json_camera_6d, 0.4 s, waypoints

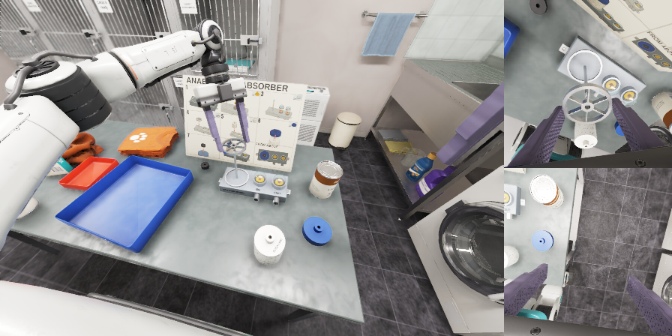R 371 -11 248, 0 70 71, 98 15 -15, 128. L -56 -76 508, 19 88 43, 86 -36 36, 77. Base. Camera 504, 0 -70 -71
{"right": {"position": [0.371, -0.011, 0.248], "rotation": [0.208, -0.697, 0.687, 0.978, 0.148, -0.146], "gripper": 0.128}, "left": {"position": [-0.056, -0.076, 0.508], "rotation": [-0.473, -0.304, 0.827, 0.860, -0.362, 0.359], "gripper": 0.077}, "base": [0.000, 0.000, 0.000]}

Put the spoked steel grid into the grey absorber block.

{"right": {"position": [0.371, -0.011, 0.248], "rotation": [0.208, -0.697, 0.687, 0.978, 0.148, -0.146], "gripper": 0.128}, "left": {"position": [-0.056, -0.021, 0.564], "rotation": [-0.476, -0.306, 0.825, 0.858, -0.370, 0.358], "gripper": 0.070}, "base": [0.000, 0.000, 0.000]}
